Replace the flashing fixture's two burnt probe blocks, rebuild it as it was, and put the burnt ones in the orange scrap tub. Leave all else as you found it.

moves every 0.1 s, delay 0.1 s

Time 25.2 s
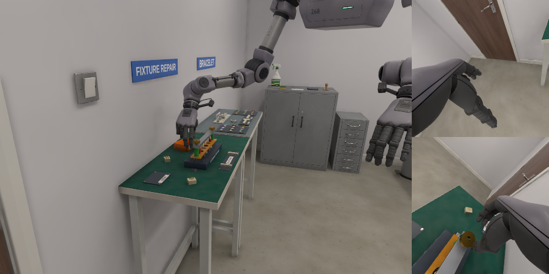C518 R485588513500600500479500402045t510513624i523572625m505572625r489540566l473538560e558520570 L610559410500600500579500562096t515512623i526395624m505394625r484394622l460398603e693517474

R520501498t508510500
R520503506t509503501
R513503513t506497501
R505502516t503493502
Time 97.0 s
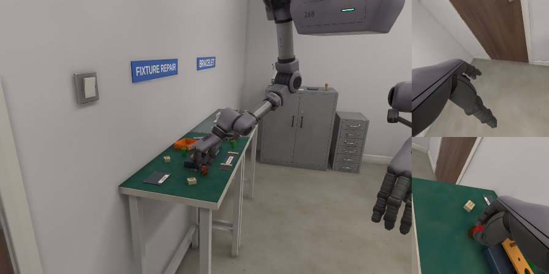C518 R498610501493600498408493461007t515534624i521557625m505555625r488543556l472540551e588529547 L587567362500600500579500562096t515512623i526395624m505394625r484394622l460398603e670526426

Rt503526490i499487495m500487494
Rt502520493i499491497m500490496
Rt501507498i500497499m500497499
Rt500499500i500501500m500501500
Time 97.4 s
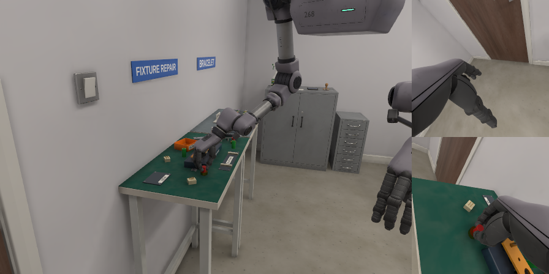C518 R498610501493600498408493461007t515534624i521557625m505555626r488543556l472540551e588530547 L587567362500600500579500562096t515512623i526395624m505394625r484394622l460398603e670526426

hold
Rt500499500i500501500m500501500
Ri500501500m500501500
Rt500497500i500503500m500503500
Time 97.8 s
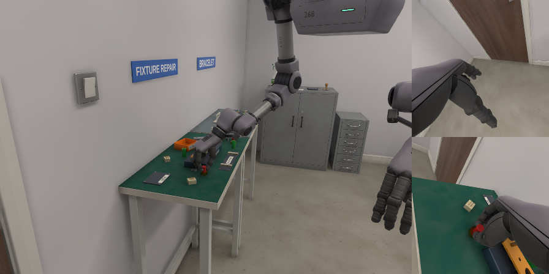C518 R498611501493600498408493461011t515532624i522559625m505557626r488543556l472540551e588530547 L587567362500600500579500562096t515512623i526395624m505394625r484394622l460398603e670526426

Rt500493500i501508500m500509499r500499503l500499502
Rt500490500i501511500m500514499r500499505l500498505
Rt500489500i501512500m500514500r500499506l501498506
Rt500489500i501511500m500512500r500499506l500499505
